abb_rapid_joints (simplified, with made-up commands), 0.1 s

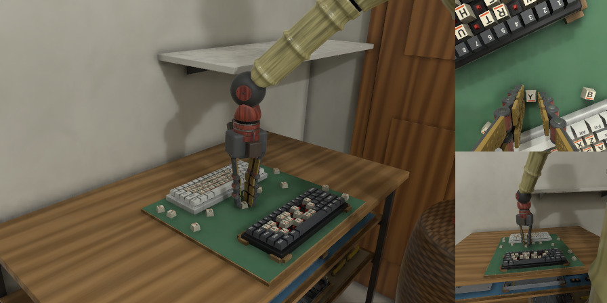R joints -36 15 32 89 0 44 -133, 493 338 37, -1 0 -100, 19 98 0, 22. Torso joints 95. Camera -173 912 512, 73 -57 -37, -61 -79 2
MoveAbsJ [-35.9,15.1,32.0,88.5,0.3,44.4,-133.1], v10, fine, tool0;
g_MoveTo 22.0;
Set_torso [95.3];

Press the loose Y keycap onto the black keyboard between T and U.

g_MoveTo 11.0;
